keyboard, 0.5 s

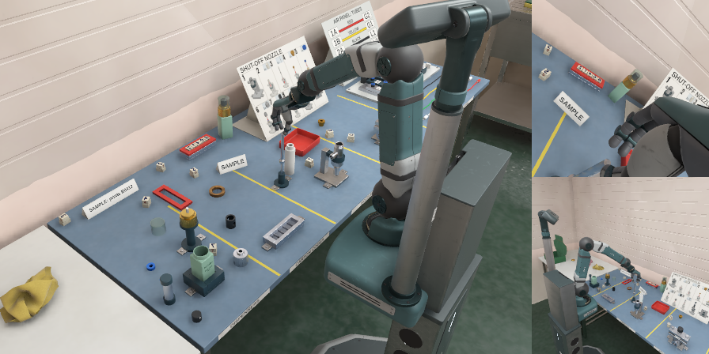R 55 837 1364, 0 100 0, -53 0 85, 21, tips 16 30 123, 24 67 125, 6 67 125. Base. Camera 1058, 0 60 80, 100 0 0

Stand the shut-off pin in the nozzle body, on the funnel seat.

> f22 z2 thumb 0 -2 -1 index 0 -1 0 middle 0 -2 0
